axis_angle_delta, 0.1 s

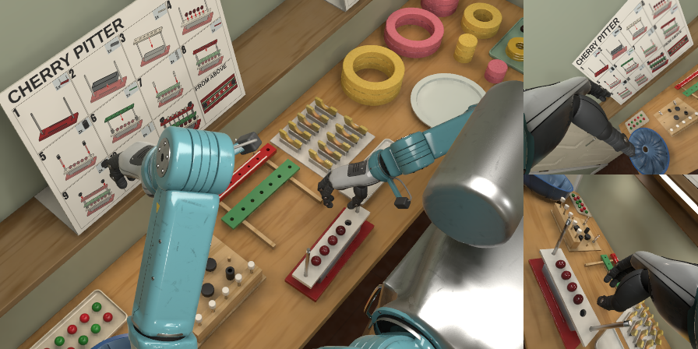R 352 -132 146, 7 3 -100, 87 49 7, 29, tips 15 24 125, 24 69 125, 6 69 125. L 389 299 617, 0 0 -100, -100 0 0, 96, tips 15 12 123, 21 -106 124, 4 -106 125. Base. Camera -44 588 1383, 38 -44 -82, -76 -65 0

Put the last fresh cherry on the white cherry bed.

right position: 2.7 -3.0 2.8; rotation: 0.00 0.04 1.00 10.0; gripper: 2.9; thumb: 0.0 0.0 0.0; middle: 0.0 -0.1 0.0
base: 0.0 0.0 0.0
